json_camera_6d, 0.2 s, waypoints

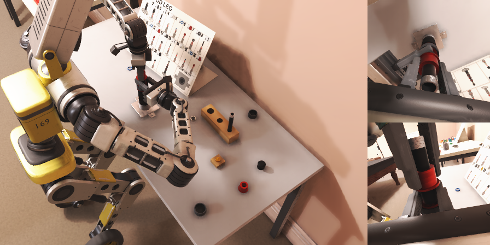R -165 -167 1437, -71 -55 43, 70 -56 44, 25. L -161 -184 1411, 0 62 78, -2 -78 62, 32. Base. Camera 1186, 0 -62 -78
{"right": {"position": [-0.165, -0.167, 1.437], "rotation": [0.001, -0.617, -0.787, 0.704, -0.559, 0.438], "gripper": 0.025}, "left": {"position": [-0.161, -0.184, 1.411], "rotation": [-1.000, 0.014, -0.014, -0.020, -0.781, 0.624], "gripper": 0.032}, "base": [0.000, 0.000, 0.000]}

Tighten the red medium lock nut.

{"right": {"position": [-0.164, -0.167, 1.438], "rotation": [0.001, -0.618, -0.786, 0.706, -0.556, 0.439], "gripper": 0.000}, "left": {"position": [-0.161, -0.185, 1.411], "rotation": [-0.896, -0.350, 0.273, 0.444, -0.699, 0.560], "gripper": 0.000}, "base": [0.000, 0.000, 0.000]}
